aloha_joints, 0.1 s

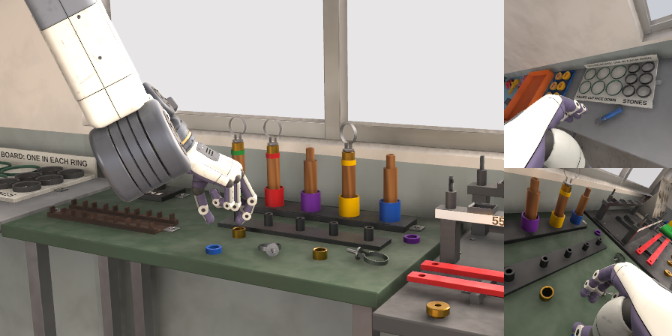R joints -22 21 14 111 -16 -92 104, 304 -510 858, 16 -10 -98, -30 -95 4, 35, tips 15 22 124, 24 72 126, 6 72 126, -10 40 66, -21 40 59. L joints 56 4 -45 93 17 -103 46, 609 -5 1147, 0 0 -100, -100 0 0, 96, tips 15 12 123, 21 -106 124, 4 -106 125, -13 -107 122, -28 -104 102. Torso joints 842. Base. Camera -955 -277 1220, 95 -21 -22, -23 -97 -3
[0.980, 0.072, -0.782, 1.616, 0.292, -1.801, 0.810, 1.00, 0.015, 0.012, 0.123, 0.021, -0.106, 0.124, 0.004, -0.106, 0.125, -0.013, -0.107, 0.122, -0.028, -0.104, 0.102, -0.380, 0.366, 0.251, 1.941, -0.283, -1.606, 1.812, 0.37, 0.015, 0.022, 0.124, 0.024, 0.072, 0.126, 0.006, 0.072, 0.126, -0.010, 0.040, 0.066, -0.021, 0.040, 0.059, 0.842, 0.000, 0.000, 0.000]

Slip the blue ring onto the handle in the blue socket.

[0.981, 0.072, -0.781, 1.617, 0.292, -1.801, 0.810, 1.00, 0.015, 0.012, 0.123, 0.021, -0.106, 0.124, 0.004, -0.106, 0.125, -0.013, -0.107, 0.122, -0.028, -0.104, 0.102, -0.357, 0.363, 0.208, 1.912, -0.264, -1.686, 1.745, 0.37, 0.015, 0.022, 0.124, 0.024, 0.073, 0.126, 0.006, 0.072, 0.126, -0.010, 0.040, 0.066, -0.022, 0.040, 0.058, 0.842, 0.000, 0.000, 0.000]
